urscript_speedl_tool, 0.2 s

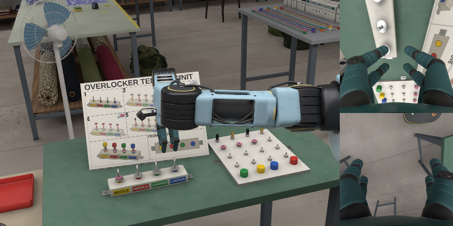R 829 490 1140, 0 100 0, -100 0 3, 112, tips 19 -66 131, 19 66 131, -19 66 131, -19 -66 131. L -41 652 1159, 0 100 0, -18 0 98, 27, tips 19 21 131, 19 -21 131, -19 -21 131, -19 21 131. Base. Camera 770, -2 42 91, 100 5 0

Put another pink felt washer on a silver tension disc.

speedl(in_tool([0.000, 0.000, 0.000, 0.00, 0.00, 0.00]), a=5) # right
rq_move(0) # right
set_thumb([0.000, 0.000, 0.000]) # right
set_index([0.000, 0.000, 0.000]) # right
set_middle([0.000, 0.000, 0.000]) # right
set_ring([0.000, 0.000, 0.000]) # right
speedl(in_tool([-0.220, 0.066, 0.009, 0.00, 0.02, 0.15]), a=5) # left
rq_move(194) # left
set_thumb([0.000, 0.000, 0.000]) # left
set_index([0.000, 0.000, 0.000]) # left
set_middle([0.000, 0.000, 0.000]) # left
set_ring([0.000, 0.000, 0.000]) # left
set_base([0.000, 0.000, 0.00])
